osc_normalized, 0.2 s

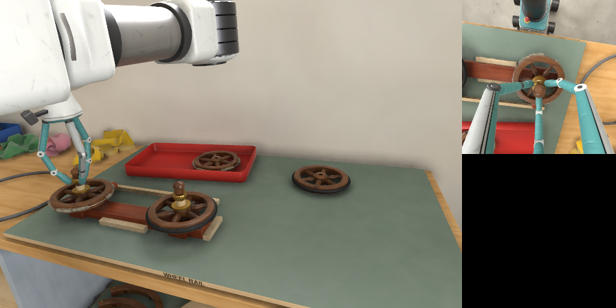R 409 90 106, 0 0 -100, 37 93 0, 26, tips 0 -19 199, 16 10 200, -17 10 199. Base. Camera -73 -492 415, 86 34 -38, 35 -94 -6

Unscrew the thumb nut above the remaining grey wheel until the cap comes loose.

[0.006, 0.002, 0.001, 0.003, 0.002, -0.424, 0.68, 0.000, -0.022, 0.001, 0.008, 0.006, -0.006, -0.007, 0.001, -0.006, 0.000, 0.000, 0.000]
